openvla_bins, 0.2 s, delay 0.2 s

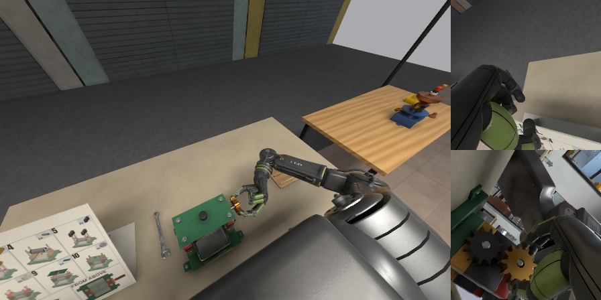R 44 185 505, -89 34 -29, 45 72 -53, 39, tips 15 16 124, 23 71 125, 7 70 125, -10 43 56, -22 42 51. L -478 100 267, 0 68 73, 88 34 -32, 14, tips 17 -26 106, 17 -68 107, 6 -43 74, -10 -40 66, -21 -39 59. Base. Head -28 47. Camera 1423, 0 -68 -73

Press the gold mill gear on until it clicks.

127 128 128 128 128 128 65 128 128 128 128 128 128 128 128 128 128 128 128 128 128 128 128 128 128 128 128 128 38 128 128 128 128 128 128 128 128 128 128 128 128 128 128 128 128 128 128 128 128
